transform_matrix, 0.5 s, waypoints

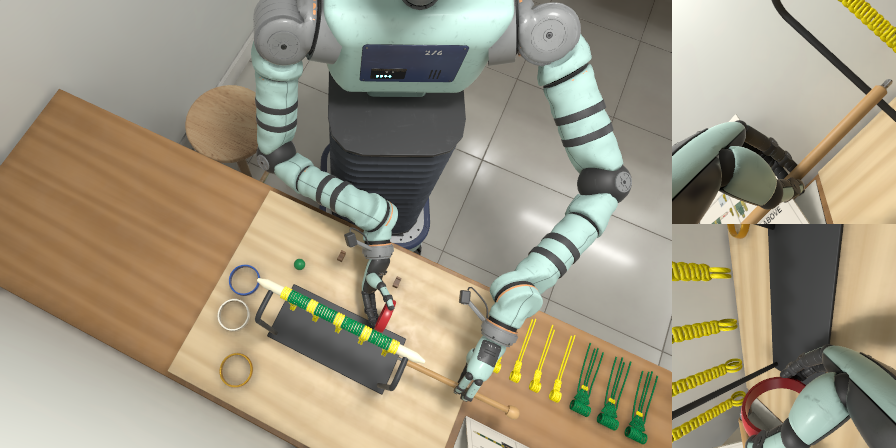R 540 -39 922, 92 31 25, 34 -29 -90, 65, tips 13 1 104, 18 78 105, 3 80 105. L 674 106 936, 50 -23 -83, -76 34 -55, 7, tips 13 -31 104, 18 -50 106, 4 -51 105. Base. Camera 659 -131 1895, -30 -1 -95, -1 100 0
right matrix: 0.211 0.338 0.917 0.540 -0.905 -0.287 0.314 -0.039 0.369 -0.896 0.246 0.922; gripper: 0.065; thumb: 0.013 0.001 0.104; index: 0.018 0.078 0.105; middle: 0.003 0.080 0.105
left matrix: -0.411 -0.760 0.503 0.674 -0.912 0.340 -0.231 0.106 0.004 -0.553 -0.833 0.936; gripper: 0.007; thumb: 0.013 -0.031 0.104; index: 0.018 -0.050 0.106; middle: 0.004 -0.051 0.105
base: 0.000 0.000 0.000

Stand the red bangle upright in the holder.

right matrix: 0.205 0.353 0.913 0.541 -0.920 -0.248 0.302 -0.038 0.333 -0.902 0.274 0.924; gripper: 0.050; thumb: 0.014 0.013 0.105; index: 0.018 0.070 0.106; middle: 0.003 0.076 0.105
left matrix: -0.411 -0.761 0.503 0.674 -0.912 0.341 -0.230 0.104 0.003 -0.553 -0.833 0.936; gripper: 0.000; thumb: 0.015 -0.046 0.099; index: 0.017 -0.042 0.103; middle: 0.004 -0.046 0.103
